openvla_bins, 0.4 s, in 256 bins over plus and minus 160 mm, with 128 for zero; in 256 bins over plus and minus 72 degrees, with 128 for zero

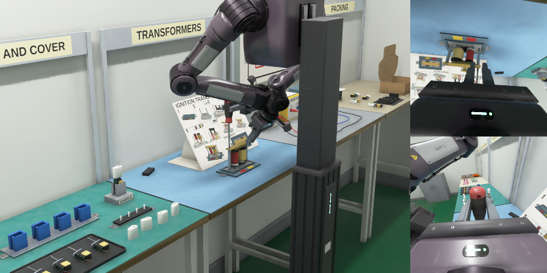R 90 -110 2097, -74 26 -63, -68 -21 71, 33. L 175 13 2074, -44 70 56, -60 24 -76, 15. Base. Camera 774, -1 -96 -29

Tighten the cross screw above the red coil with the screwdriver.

144 111 144 128 118 125 1 128 128 128 128 128 128 35 128 128 128
